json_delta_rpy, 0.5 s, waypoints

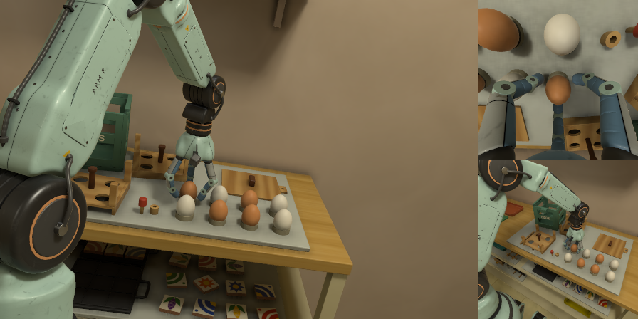R 406 -214 44, 0 0 -100, 49 87 0, 52, tips 0 -34 147, 29 17 147, -30 17 147. Base. Camera -518 -192 488, 93 -13 -35, -7 -98 18

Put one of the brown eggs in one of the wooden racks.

{"arm": {"position": {"x": 0.1, "y": 0.0, "z": 0.2}, "grip": 0.16, "thumb": {"thumb_x": 0.0, "thumb_y": 14.4, "thumb_z": -2.6}, "index": {"index_x": -14.5, "index_y": -8.2, "index_z": -3.6}, "middle": {"middle_x": 14.9, "middle_y": -8.7, "middle_z": -3.4}}, "base": {"forward": 0.1, "left": -0.1, "turn_left": 0.0}}
